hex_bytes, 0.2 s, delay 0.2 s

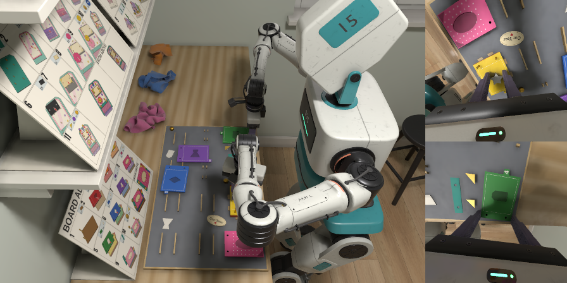R 161 1036 1070, 1 99 12, 6 -12 99, 87. L 105 1015 739, 0 100 0, -95 0 33, 37. Base. Camera 1863, 0 71 70, 100 -1 0

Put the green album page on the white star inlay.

8008008008008008006737FE7FD814800800800C67800800800
